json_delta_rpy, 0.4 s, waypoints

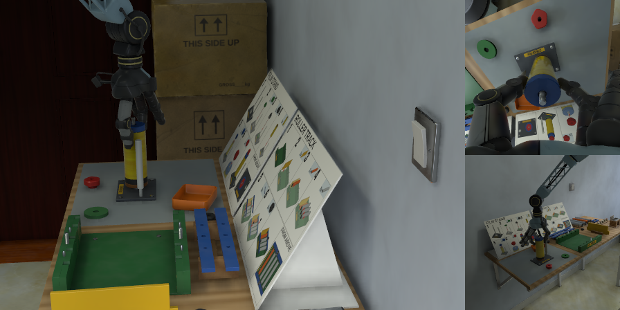R 411 755 147, 1 1 -100, -4 100 1, 53, tips 0 -39 175, 30 123 158, 0 37 178, -30 118 163. Camera 1217 -962 723, -29 90 -32, 95 30 -1

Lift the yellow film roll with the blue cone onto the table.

{"arm": {"position": {"x": 0.0, "y": -0.1, "z": 14.0}, "grip": 0.24, "thumb": {"thumb_x": 0.0, "thumb_y": 20.0, "thumb_z": -5.0}, "index": {"index_x": 0.0, "index_y": -12.6, "index_z": 9.9}, "middle": {"middle_x": 0.0, "middle_y": -29.0, "middle_z": -9.0}, "ring": {"ring_x": 0.0, "ring_y": -8.2, "ring_z": 6.1}}}
